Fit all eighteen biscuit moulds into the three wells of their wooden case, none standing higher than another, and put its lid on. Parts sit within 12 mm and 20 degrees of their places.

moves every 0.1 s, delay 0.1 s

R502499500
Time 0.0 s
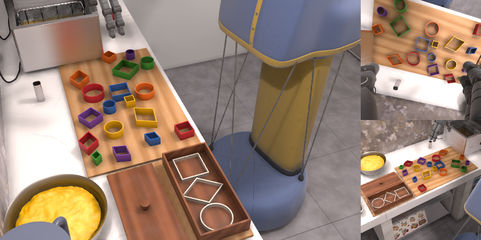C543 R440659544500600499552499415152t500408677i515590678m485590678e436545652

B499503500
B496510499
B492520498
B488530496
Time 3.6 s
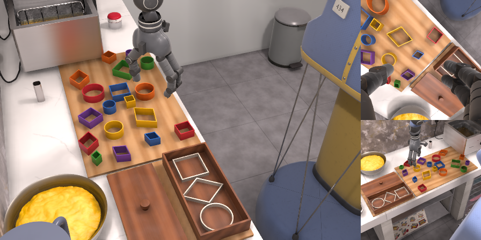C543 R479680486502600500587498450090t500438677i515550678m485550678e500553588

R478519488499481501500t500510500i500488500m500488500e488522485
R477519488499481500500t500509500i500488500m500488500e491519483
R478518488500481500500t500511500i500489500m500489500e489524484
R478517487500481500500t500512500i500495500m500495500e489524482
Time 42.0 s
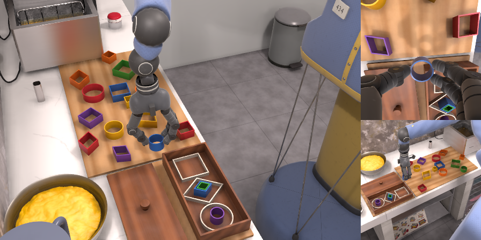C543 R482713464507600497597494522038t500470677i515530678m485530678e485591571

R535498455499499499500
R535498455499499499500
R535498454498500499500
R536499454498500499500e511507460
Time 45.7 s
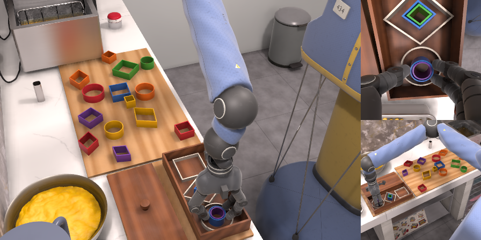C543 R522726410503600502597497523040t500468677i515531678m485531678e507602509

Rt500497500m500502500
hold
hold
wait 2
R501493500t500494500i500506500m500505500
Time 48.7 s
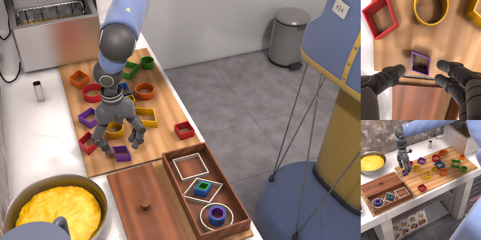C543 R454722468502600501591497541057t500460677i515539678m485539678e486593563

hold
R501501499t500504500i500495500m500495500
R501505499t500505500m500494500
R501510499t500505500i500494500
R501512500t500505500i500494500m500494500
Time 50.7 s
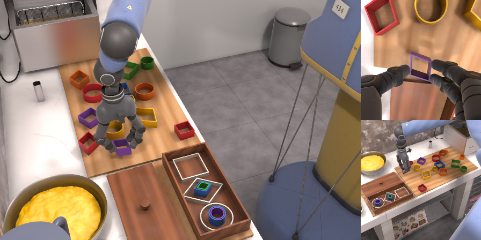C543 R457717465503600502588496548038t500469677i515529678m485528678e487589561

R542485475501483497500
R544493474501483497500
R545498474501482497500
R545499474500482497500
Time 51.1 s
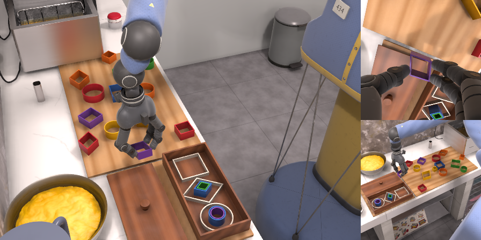C543 R473713456506600504575493566038t500469677i515529678m485528678e490585554

R545499474500483496500e511497471
R545498474500483496500
R545498473500483497500
R545499473499483497500
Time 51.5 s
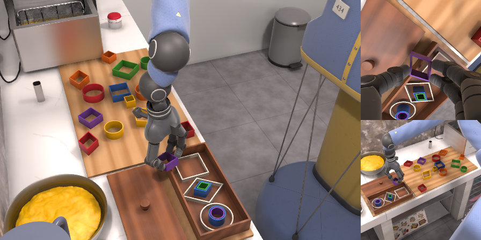C543 R492713445509599506555490583038t500469677i515529678m485528678e495583542

R543500475499484496500
R539500477499485496500
R532502481499487497500
R524504486499490498500
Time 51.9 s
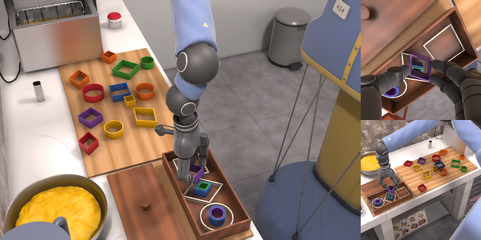C543 R509714434512599508533489594038t500469677i515529678m485528678e500582530

R514506492500495499500
R506506497500498500500
R502504499
R501501500
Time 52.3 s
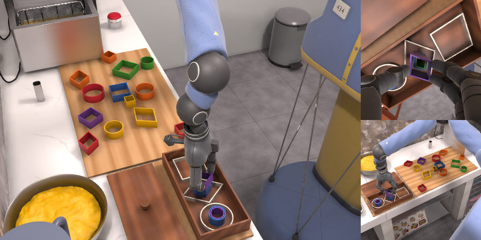C543 R514716431512599508526489596038t500469677i515529678m485528678e502584525

hold
hold
R503500500499500500500
R503501500
R504503501499500500500e499502501
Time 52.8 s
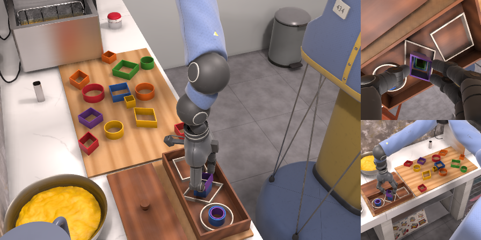C543 R514717431513599507526490596038t500469677i515529678m485528678e502584526

R504504501
R505504502499500502500
R506504502498500505500
R505506501497500507500
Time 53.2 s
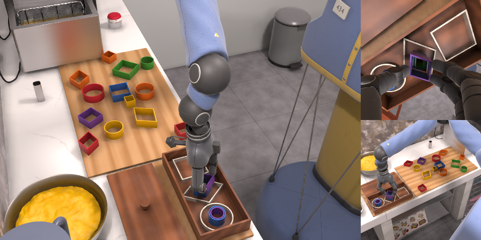C543 R515719432512599506526491596038t500469677i515529678m485528678e502584526

R503508500497501508500
R502510499498501506500
R502511499499500504500
R501510500
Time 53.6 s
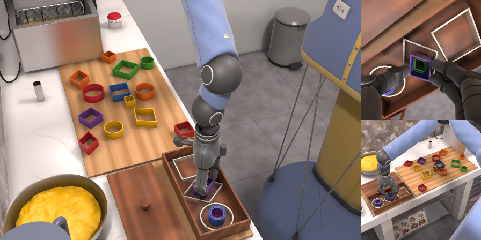C543 R516722432502600503528497596038t500469677i515529678m485528678e502585526

R501507500
hold
hold
hold
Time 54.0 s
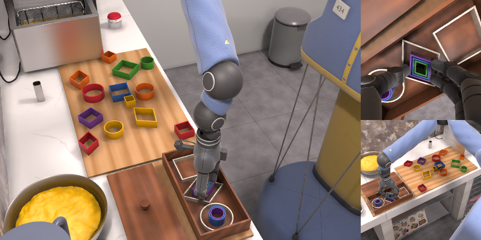C543 R516726432501600502528498596037t500469677i515529678m485528678e501586525

hold
Rt500502500i500498500m500498500
Rt500501500i500499500m500499500
Rt500499500i500501500m500501500
Rt500497500i500503500m500503500
Rt500497500i500503500m500503500
hold
Rt500500499i500502500m500502500
R501499500
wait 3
R501493500t500492500i500508499m500508499
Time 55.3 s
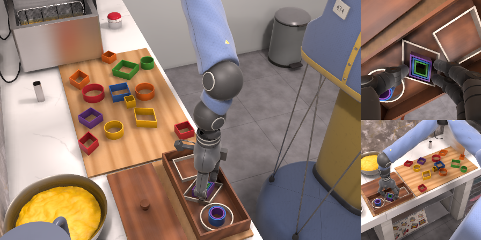C543 R516726432501600502528498596045t500466676i515533679m485533679e501586525

R501487501t500490500i500510499m500511499
R499479508
R495476519
R489481535500501500500i500502500
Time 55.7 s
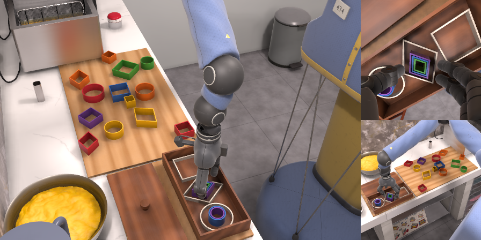C543 R516721433501600502528498596062t500457676i515542678m485542678e501583528

R486491547e485489543
R484497553e484492547
R484498554e485494548
R485499554e486497548
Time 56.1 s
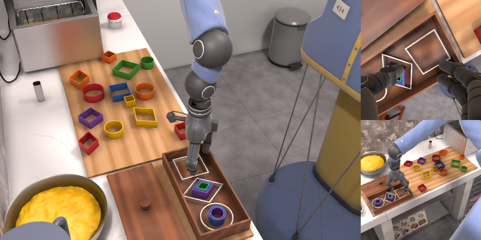C543 R510716451500600501528499596065t500456676i515543678m485544678e496577545

R485499553e488497548
R485498553501501500500e490497549
R484498553e492498550
R484499554e494499551
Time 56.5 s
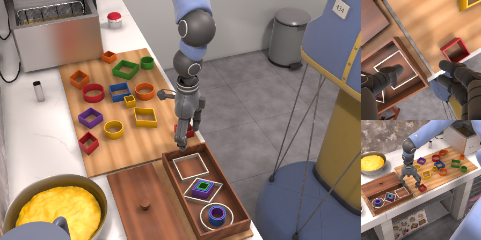C543 R503716474500600501529499596065t500456676i515543678m485544678e491575567

R484499553e495500552
R485499553e497500551
R485499553501501500500e499501552
R484498553e502502552
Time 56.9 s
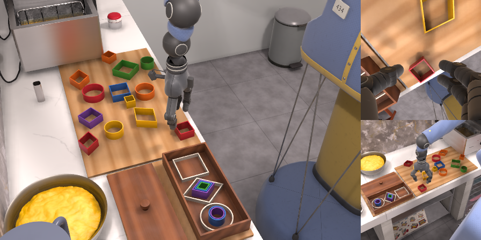C543 R495716498500600501529499596065t500456676i515543678m485544678e489574590

R484498553e504502553
R484499553e505504552
R485498553e507504552
R485499554501501500500e510505553
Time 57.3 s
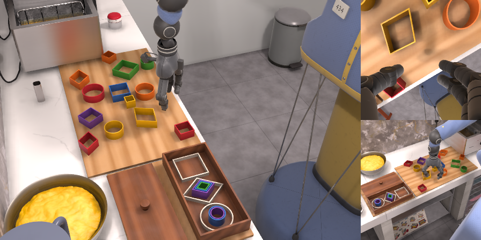C543 R487716524500600502530498595065t500456676i515543678m485544678e492575619

R484498553e512506552
R484498553e513508551
R484498552e515508551
R485499553501501500500e516511547
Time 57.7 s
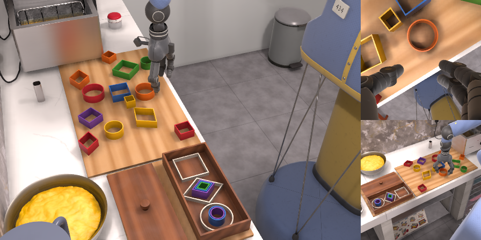C543 R480716547501600502531498595065t500456676i515543678m485544678e499578641

R484499553e518511548
R484498553e520511547
R484498553e520517546
R485500550e519532549
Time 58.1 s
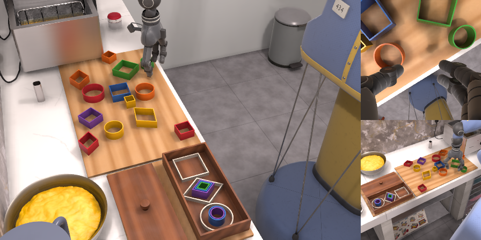C543 R474716567501600502532498595065t500456676i515543678m485544678e505581657

R486502547e517546548
R489506539501501500500e514548539
R491509530e510535525
R496510516
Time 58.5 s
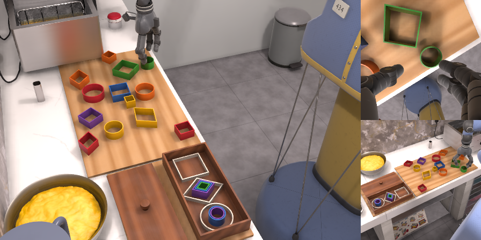C543 R468718587501600501532498595065t500456676i515543678m485544678e513597677

R498507506
R500503501
hold
hold
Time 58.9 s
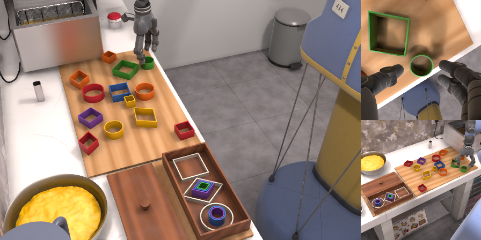C543 R466721592501600502532498595065t500456676i515543678m485544678e515602680

R502502500t500504500i500496500m500496500
R502507499i500495500m500495500
R502511499t500505500
R501512499t500504500i500495500m500495500e497511500
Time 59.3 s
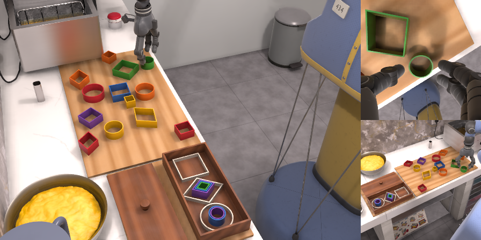C543 R466723592501600502533498595060t500458676i515541678m485541678e514603680

R501510499t500504500i500495500m500495500e499512503
R502506500t500504500i500495500m500495500e500511503
R502501500t500504500i500495500m500495500e501507503
R501499500t500504500i500496500m500495500e500504501
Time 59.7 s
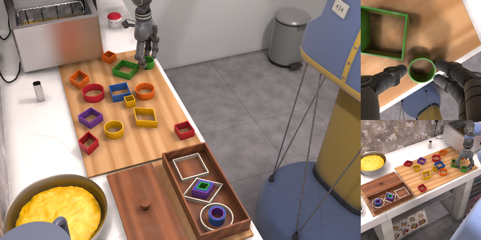C543 R466728592501600502532497595050t500463676i515535678m485535678e513606680

Rt500499500i500501500m500495500e500503501
Rt500502500i500499500m500499500
Rt500504499i500498499m500499499
Rt500505499
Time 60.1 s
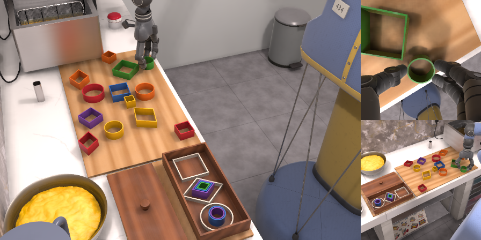C543 R466728592501600502532498595047t500464677i515534678m485533678e513607680

Ri500497499m500498499
Ri500497500m500497500
R502497499
R502493499
R501486499
R502474495
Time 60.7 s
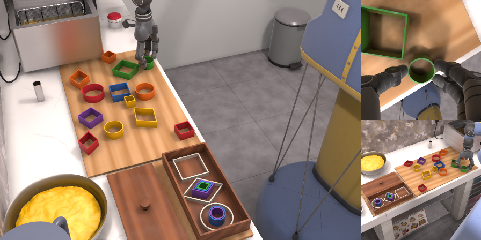C543 R466727592501600502532498595046t500465676i515533678m485533678e514607680

R505466487499501500500
R510469471499503500500e492484485
R514477457500504499500
R517487448500504499500
